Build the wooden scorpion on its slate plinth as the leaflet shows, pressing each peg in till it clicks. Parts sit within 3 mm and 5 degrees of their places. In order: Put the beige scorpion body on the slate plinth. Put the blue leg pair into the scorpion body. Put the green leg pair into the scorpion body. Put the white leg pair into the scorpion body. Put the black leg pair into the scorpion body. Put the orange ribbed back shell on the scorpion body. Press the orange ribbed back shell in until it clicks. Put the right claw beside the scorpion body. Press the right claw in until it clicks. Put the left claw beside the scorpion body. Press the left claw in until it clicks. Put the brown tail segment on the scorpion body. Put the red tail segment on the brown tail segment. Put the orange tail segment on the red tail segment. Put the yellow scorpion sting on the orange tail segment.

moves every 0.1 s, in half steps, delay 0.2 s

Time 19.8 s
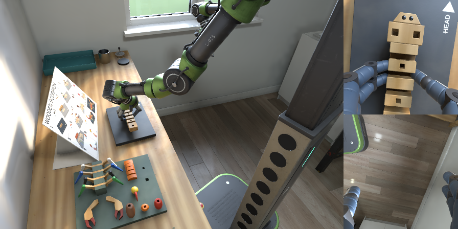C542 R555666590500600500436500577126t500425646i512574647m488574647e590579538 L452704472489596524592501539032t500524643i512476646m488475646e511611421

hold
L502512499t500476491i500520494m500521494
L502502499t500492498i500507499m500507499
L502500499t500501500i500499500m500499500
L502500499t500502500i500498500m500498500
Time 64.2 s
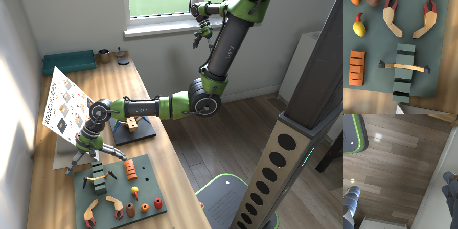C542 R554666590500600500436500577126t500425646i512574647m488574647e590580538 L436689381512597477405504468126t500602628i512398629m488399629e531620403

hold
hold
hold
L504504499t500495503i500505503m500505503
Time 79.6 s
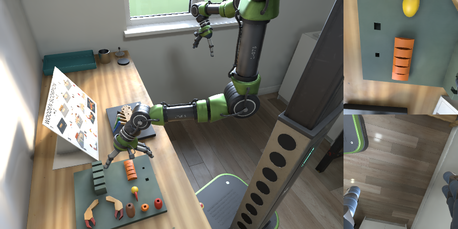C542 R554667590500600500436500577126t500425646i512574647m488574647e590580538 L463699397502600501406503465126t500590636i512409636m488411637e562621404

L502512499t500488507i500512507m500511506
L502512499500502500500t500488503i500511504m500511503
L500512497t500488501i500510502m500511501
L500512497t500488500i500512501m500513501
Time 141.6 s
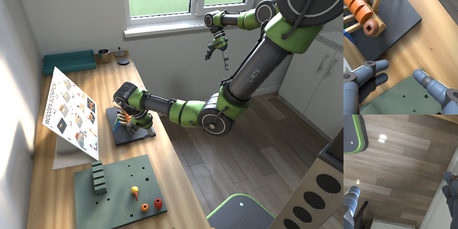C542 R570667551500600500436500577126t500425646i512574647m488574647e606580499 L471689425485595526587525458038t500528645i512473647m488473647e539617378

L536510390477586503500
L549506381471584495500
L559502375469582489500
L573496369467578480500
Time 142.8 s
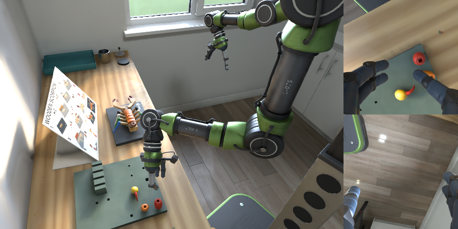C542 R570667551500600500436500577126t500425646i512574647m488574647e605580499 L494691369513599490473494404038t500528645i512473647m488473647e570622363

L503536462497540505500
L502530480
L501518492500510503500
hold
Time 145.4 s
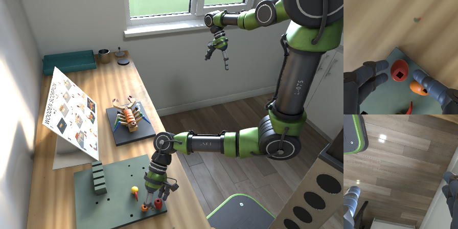C542 R570667551500600500436500577126t500425646i512574647m488574647e605580499 L494706358505599484443490418038t500528645i512473647m488473647e579621361

Lt500496500i500505500m500505500
Lt500496500i500505500m500505500
Lt500496500i500505500m500505500
Lt500496500i500505500m500505500
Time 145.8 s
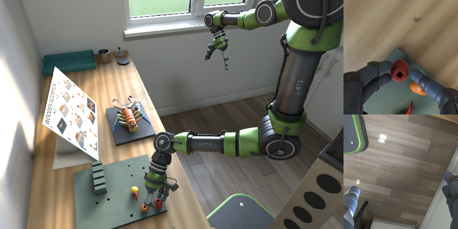C542 R570667551500600500436500577126t500425646i512574647m488574647e605580499 L494706358505599484443490418026t500523645i512480647m488479647e579621361

Lt500497499i500503499m500503499
L502500499t500490496i500509497m500508497
Lt500482492i500514494m500514494
Lt500480492i500516494m500515494
Lt500481492i500517493m500516494
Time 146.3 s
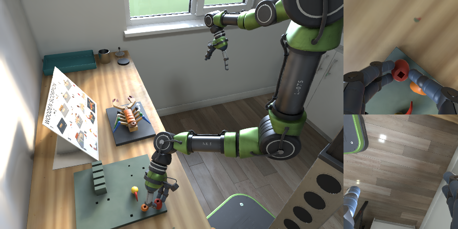C542 R570667551500600500436500577126t500425646i512574647m488574647e605580499 L494706358505599484443490418021t500520645i512482647m488482647e579621361

L502490499
L502476499
L501460502500496500500
L502450506500486500500
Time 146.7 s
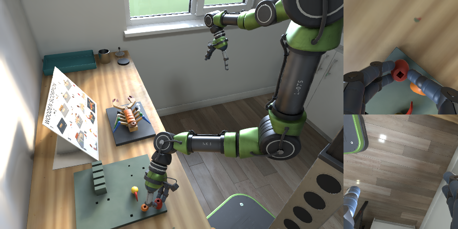C542 R570667551500600500436500577126t500425646i512574647m488574647e605580499 L494706358505599484443490418018t500518644i512483646m488483646e579621361

L500444520500466500500
L500446538500440500500
L498450560500416500500
L496458576500400497500
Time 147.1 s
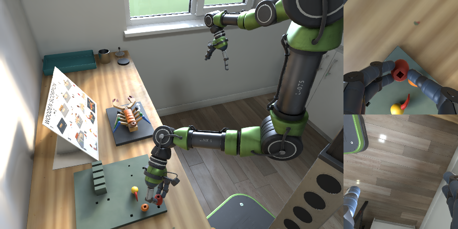C542 R570667551500600500436500577126t500425646i512574647m488574647e605580499 L494699359506599484449490415018t500518644i512483646m488483646e579621361

L478468588505400503500
L444484600515412516500
L417494608525420529500
L403500619533422535500
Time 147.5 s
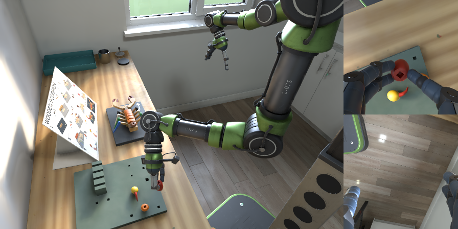C542 R570667551500600500436500577126t500425646i512574647m488574647e605579499 L493692371512599490496491401018t500518644i512483646m488483646e567622364

L406498624539414533500
L416494627541406526500
L432490621541400516500
L449484616541396506500
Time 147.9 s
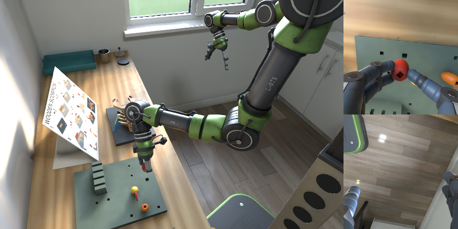C542 R570667551500600500436500577126t500425646i512574647m488574647e605580499 L479691390495600508540509409018t500518644i512483646m488483646e554621369

L465478608536394494500
L479472603533394484500
L496466595528394471500
L508462588522396460500
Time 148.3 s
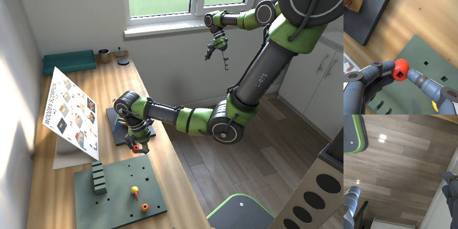C542 R570667551500600500436500577126t500425646i512574647m488574647e606580499 L468690410479596521581529449018t500518644i512483646m488483646e545619373

L520458581515400450500
L532454574505406445500
L524456573501408449500
L500460581499406460500
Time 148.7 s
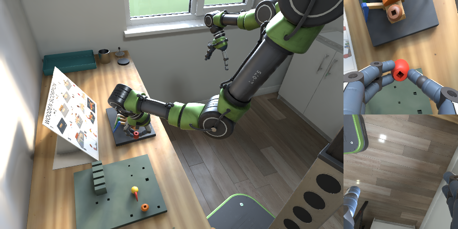C542 R570667551500600500436500577126t500425646i512574647m488574647e606580499 L468684425484596522599515507018t500518644i512483646m488483646e539617377

L471472586500402474500
L448486589502402486500
L445504573503416495500t500483493i500518492
L458520550504442499500
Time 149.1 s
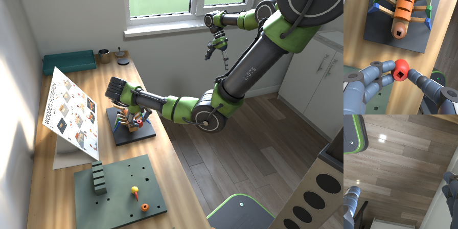C542 R570667551500600500436500577126t500425646i512574647m488574647e606580499 L470678438498599517582493556018t500518644i512483646m488483646e534615380

L477526526503466500500
L490520510
hold
L500502500
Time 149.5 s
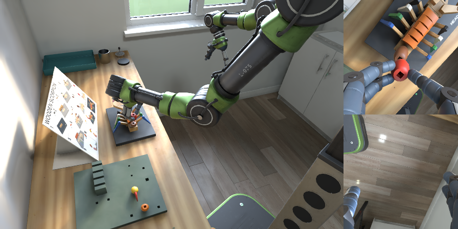C542 R569667551500600500436500577126t500425646i512574647m488574647e606580499 L462680448495599516555490583018t500518644i512483646m488483646e531613383

hold
L502498499501500502500
hold
L502498499
hold
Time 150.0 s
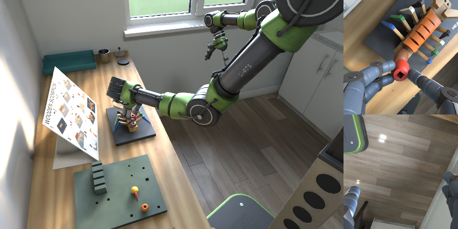C542 R570667551500600500436500577126t500425646i512574647m488574647e606580499 L461682448494598516553490584018t500518644i512483646m488483646e531613383

L502500499497498500500
L501504502494498499500
L501506502494498499500
L501508502494498499500
L502510499
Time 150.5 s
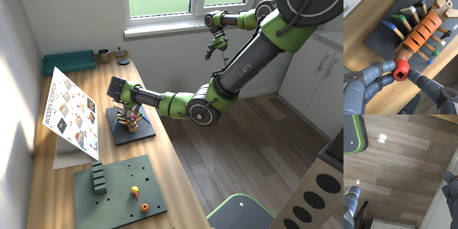C542 R570667551500600500436500577126t500425646i512574647m488574647e606580499 L461682448494599515552491585018t500518644i512483646m488483646e531613384

L502510499
L502510499
L503510498
L503508498
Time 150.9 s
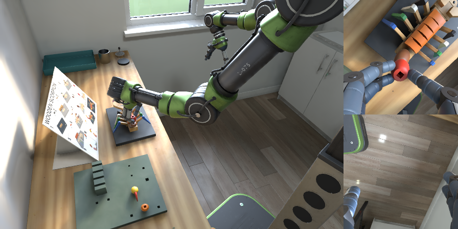C542 R570667551500600500436500577126t500425646i512574647m488574647e606580499 L461684449494599513552492585018t500518644i512483646m488483646e530612385

hold
hold
hold
hold
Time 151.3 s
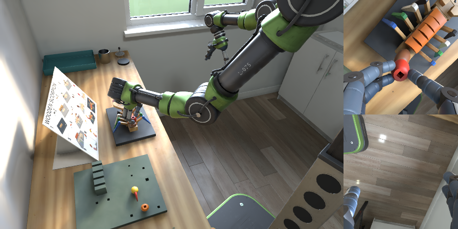C542 R570667551500600500436500577126t500425646i512574647m488574647e606580499 L462685448494599513552492585018t500518644i512483646m488483646e530612385

hold
hold
hold
hold
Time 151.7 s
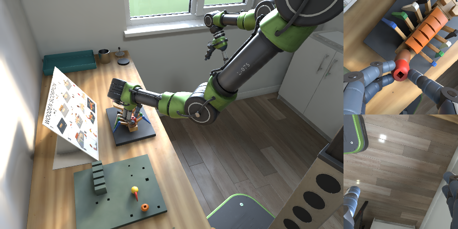C542 R569667551500600500436500577126t500425646i512574647m488574647e606580499 L461685448494599513552492585018t500518644i512483646m488483646e530612385

L503496500
hold
hold
L503498498
hold
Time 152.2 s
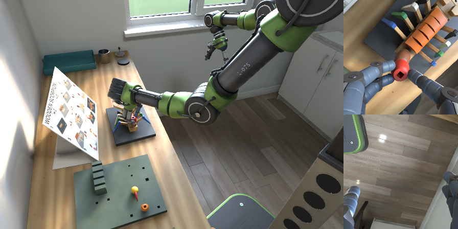C542 R570667551500600500436500577126t500425646i512574647m488574647e606580499 L461685449494599513552492585018t500518644i512483646m488483646e530612385

hold
L502502499
L502508499
L502510499
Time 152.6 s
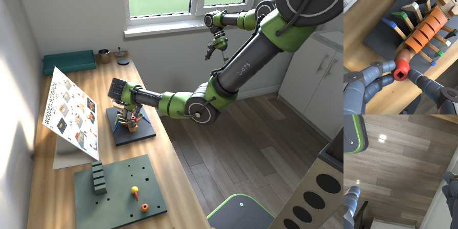C542 R570667551500600500436500577126t500425646i512574647m488574647e606580499 L462685448494599513552492585018t500518644i512483646m488483646e530612385

L502512499
L502512499
L502516499
L502520499
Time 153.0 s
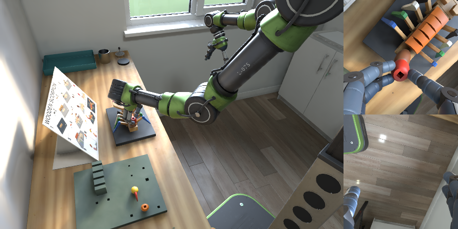C542 R570667551500600500436500577126t500425646i512574647m488574647e606580499 L461686448494599513552492585018t500518644i512483646m488483646e530612385

L502522499
L502522499
Lt500481493i500516495
L502520499
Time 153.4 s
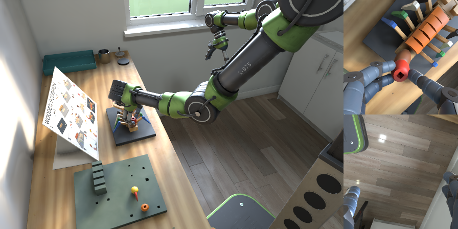C542 R570666551500600500436500577126t500425646i512574647m488574647e605579499 L461687448493599513552492585018t500518644i512483646m488484646e529612385

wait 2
L502508499t500490497i500508498m500508498
L502498499t500501500i500501500m500501500
L502496499t500502500i500499500m500499500
Lt500503500i500497500m500498500
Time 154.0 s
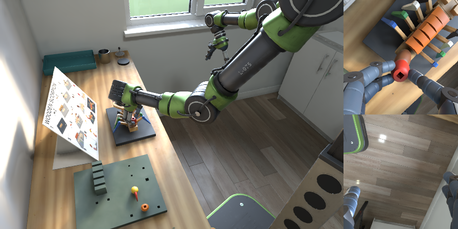C542 R570666551500600500436500577126t500425646i512574647m488574647e605579499 L461687448493599513552492585018t500519644i512483646m488483646e529612385

Lt500503500i500496500m500496500
L503492498t500505500i500493500m500493500
L505474496500502500500t500505501m500492500
L510456490500510500500m500495500
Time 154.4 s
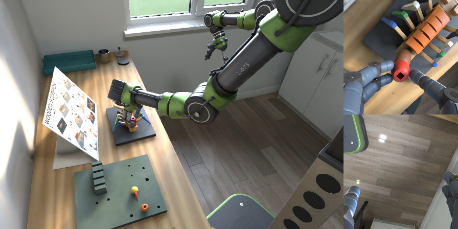C542 R569667551500600500436500577126t500425646i512574647m488574647e605580499 L461687448494599513552492585025t500522644i512480646m488480646e529612385

L523452464497536500500t500502501i500498500
L539462434496564501500m500500501
L547478407494590505500
L543492396493602511500
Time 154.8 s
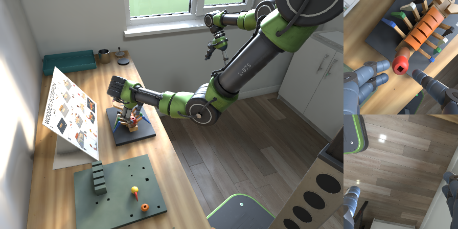C542 R570667551500600500436500577126t500425646i512574647m488574647e606580499 L463681447494599513557493582036t500527645i512474646m488474646e531613384

L514508401494602525500
L481518411496598541500
L463524414494598548500
L461524414490600549500
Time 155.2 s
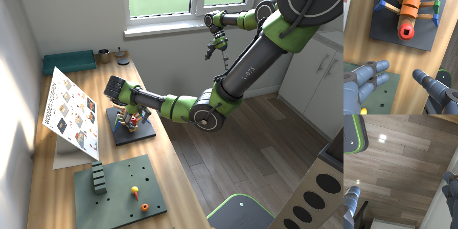C542 R570667551500600500436500577126t500425646i512574647m488574647e606580499 L468679432494599512590500543036t500527645i512474646m488474647e534615380

L473520410483604544500
L486518404477608536500
L506512397472608522500
L521510390467608510500
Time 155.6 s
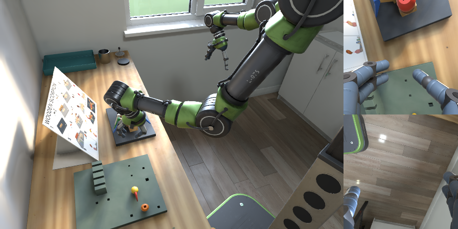C542 R570667551500600500436500577126t500425646i512574647m488574647e606580499 L462683418476595518596526489036t500527645i512474646m488474647e538617376

L542506381465606497500
L559502378465602487500
L579500374467596475500
L591498376473592468500
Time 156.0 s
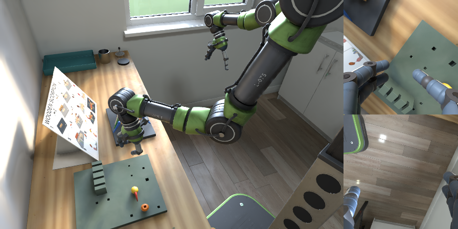C542 R570667551500600500436500577126t500425646i512574647m488574647e606580499 L463685401478596518569528434036t500527645i512474646m488474647e545619372

L572502385479596476500
L544508394489604489500
L520512406498612497500
L509514414501616502500
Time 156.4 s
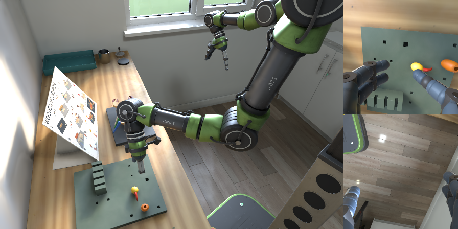C542 R570667551500600500436500577126t500425646i512574647m488574647e606580499 L476685381499600510527510404036t500527645i512474646m488474647e555621368

L507514421504616502500
L508516425505614503500
L508518433505608503500
L512520440505600503500
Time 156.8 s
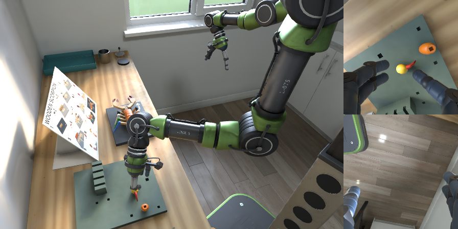C542 R570667551500600500436500577126t500425646i512574647m488574647e605580499 L479688367506599509465511407036t500527645i512474646m488474647e566622364

L512522447502588503500
L513526455502576503500
L511532466501558502500
L509536475501538502500
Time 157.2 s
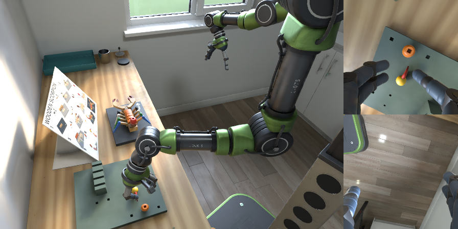C542 R570667551500600500436500577126t500425646i512574647m488574647e605580499 L481691357511599508420514441036t500527645i512474646m488474647e574621365

L505526486500522500500
L502514493
hold
hold
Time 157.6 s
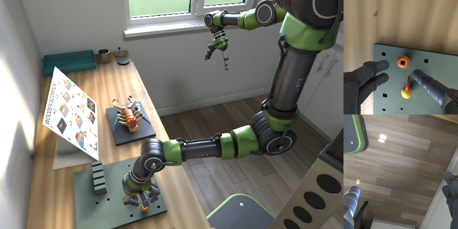C542 R570667551500600500436500577126t500425646i512574647m488574647e605580499 L482696353513599505407514465036t500527645i512474646m488474647e575621366

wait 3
L502500499
L500502500
hold
hold
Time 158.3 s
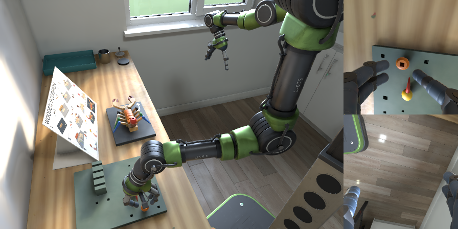C542 R570667551500600500436500577126t500425646i512574647m488574647e605580499 L482697353513599505407514466036t500527645i512474646m488474647e575621366

hold
L503516500
L501532502501498502500
L501542502
L500540500
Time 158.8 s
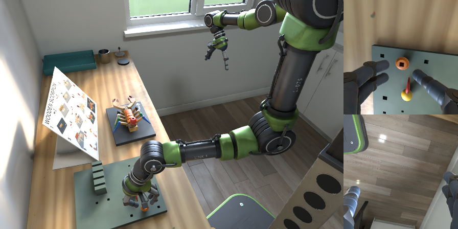C542 R570667551500600500436500577126t500425646i512574647m488574647e605580499 L482698353513599505407514466036t500527645i512474646m488474647e575621366

L502532499
L503524500
L502514499498500501500
hold
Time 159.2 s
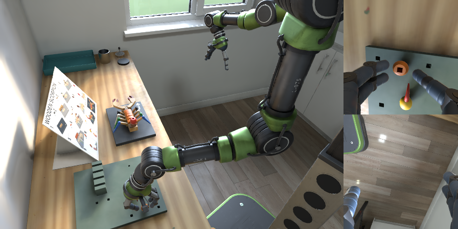C542 R570667551500600500436500577126t500425646i512574647m488574647e605580499 L482704353513599505407514466036t500527645i512474646m488474647e573621365

hold
hold
Lt500497500i500504500m500505499
Lt500496500
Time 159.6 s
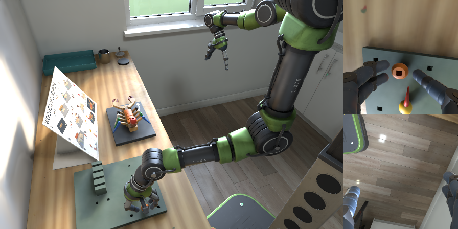C542 R570667551500600500436500577126t500425646i512574647m488574647e605580499 L482706353512599505407513465036t500527645i512474646m488474647e573621365

Lt500496500i500504500m500505500
Lt500496500i500504500m500504500
Lt500496500i500504500m500504500
Lt500496500i500504500m500505500
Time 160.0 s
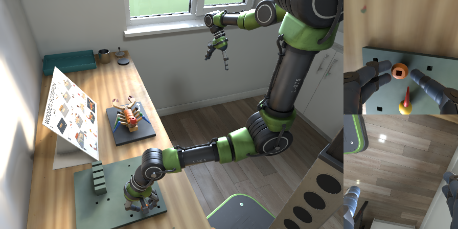C542 R570667551500600500436500577126t500425646i512574647m488574647e605580499 L482706353512599505407513465028t500523645i512478646m488479646e573621365

Lt500496500i500504500m500504500
Lt500501500i500499500m500504500
Lt500499500i500501500m500501500
Lt500492497i500506498m500505498
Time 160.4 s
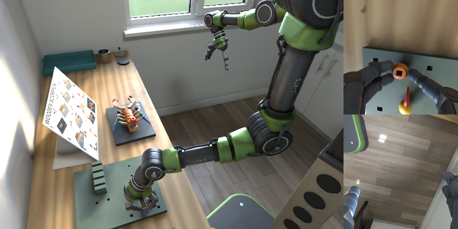C542 R570667551500600500436500577126t500425646i512574647m488574647e605580499 L482706353512599505407513465021t500520645i512481647m488483647e573621365

Lt500485494i500512496m500510496
Lt500485494m500511496
Lt500487495i500512496
Lt500488496
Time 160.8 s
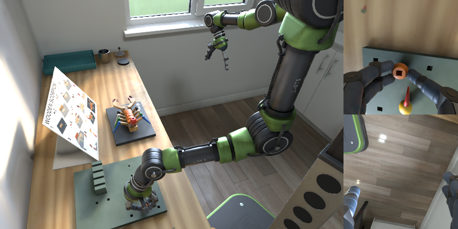C542 R570667551500600500436500577126t500425646i512574647m488574647e605580499 L482706353512599505407513465017t500518644i512482646m488484646e573621365

L502496499
L502484499
L503470500
L501456504500494500500
L500450510500486500500
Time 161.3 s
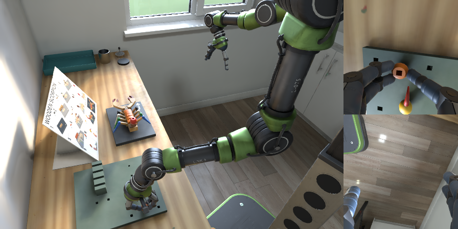C542 R570667551500600500436500577126t500425646i512574647m488574647e605580499 L482706353512599505407513465017t500517644i512482646m488485646e573621365

L494448525500468500500
L489448541502450499500
L484452558502434499500
L483456569500422500500
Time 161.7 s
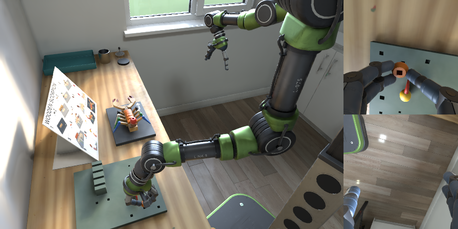C542 R570667551500600500436500577126t500425646i512574647m488574647e605580499 L482699354512599505409513461016t500517644i512482646m488486646e575621365

L483460579500412500500
L481462586500404500500i500512496m500508497
L481462593500398500500t500487495i500514495m500510496
L482464600502394499500t500485494i500515494m500511495
